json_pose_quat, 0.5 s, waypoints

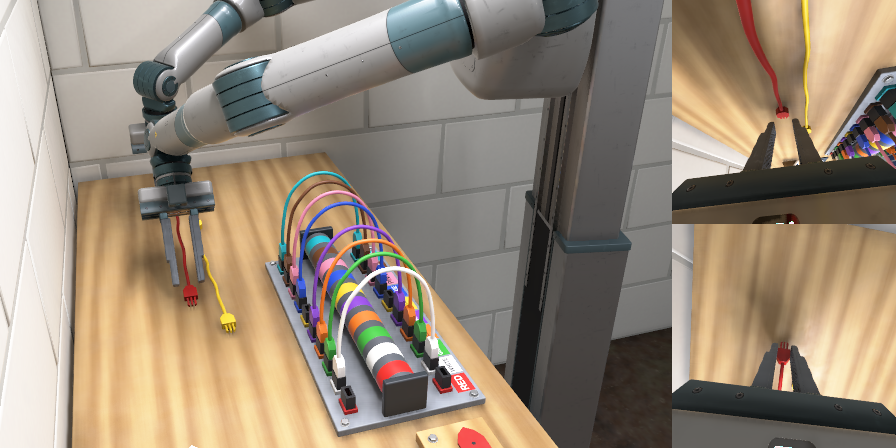R 690 -224 46, 3 -8 -100, -97 -24 -1, 23. L 615 112 43, -13 64 -75, -98 -20 0, 32. Base. Camera 432 1205 710, -6 -88 -46, -100 8 -1
{"right": {"position": [0.690, -0.224, 0.046], "rotation": [0.024, 0.786, -0.617, 0.037], "gripper": 0.023}, "left": {"position": [0.615, 0.112, 0.043], "rotation": [0.222, -0.726, 0.592, 0.272], "gripper": 0.032}, "base": [0.000, 0.000, 0.000]}

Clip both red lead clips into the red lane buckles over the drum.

{"right": {"gripper": 0.000}, "left": {"position": [0.615, 0.111, 0.022], "rotation": [0.219, -0.730, 0.589, 0.269]}}
